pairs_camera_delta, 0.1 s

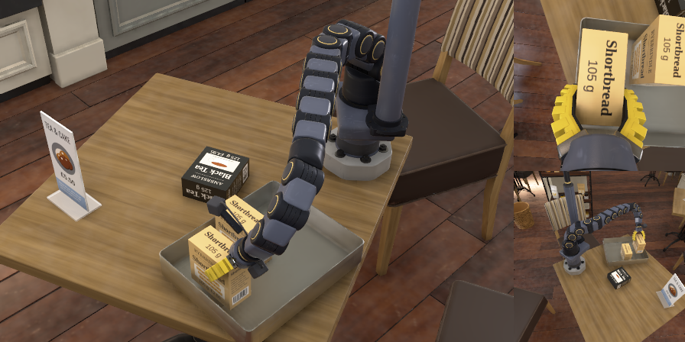R -51 165 1208, -42 35 84, 72 -44 54, 54. Camera 1776, 1 -76 -65

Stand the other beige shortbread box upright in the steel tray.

position x=+0 y=+3 z=+3 rotation rx=+0.1 ry=+0.0 rz=-0.1 grip=-9
